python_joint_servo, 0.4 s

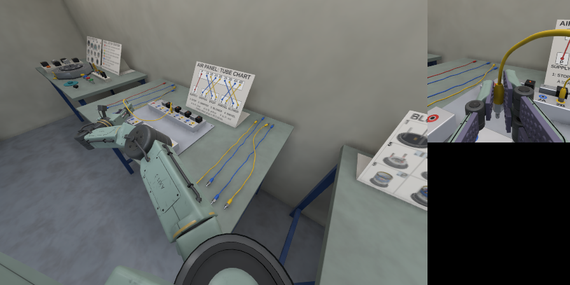R joints -47 98 -124 50 28 -84 -73, 733 649 963, 100 9 -1, 9 -99 4, 11. Torso joints 618. Base. Camera 235 25 1351, 69 21 -69, 30 -95 0
arm.servo_j([-0.815, 1.711, -2.159, 0.867, 0.485, -1.462, -1.279])
arm.gripper.move(0.011)
torso.move(0.618)
base.move(0.000, 0.000, 0.000)

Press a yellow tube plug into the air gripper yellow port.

arm.servo_j([-0.831, 1.633, -2.160, 0.814, 0.443, -1.450, -1.243])
arm.gripper.move(0.000)
torso.move(0.621)
